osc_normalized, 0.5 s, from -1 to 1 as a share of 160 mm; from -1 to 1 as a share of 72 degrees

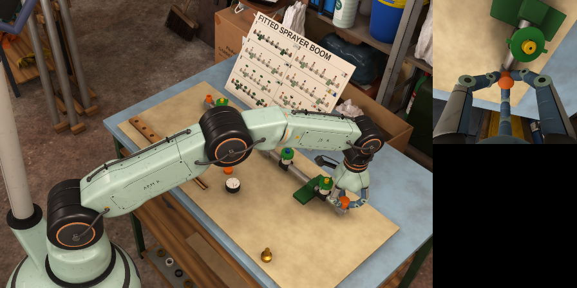R 593 -296 71, 1 0 -100, 98 -18 1, 21, tips 0 -16 145, 17 10 145, -16 11 145. Base. Camera -195 -682 1104, 46 54 -71, 76 -65 0

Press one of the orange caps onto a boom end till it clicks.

[0.000, 0.001, 0.049, 0.000, 0.000, 0.000, 0.63, 0.000, 0.000, 0.000, 0.000, 0.000, 0.000, 0.000, 0.000, 0.000, 0.000, 0.000, 0.000]
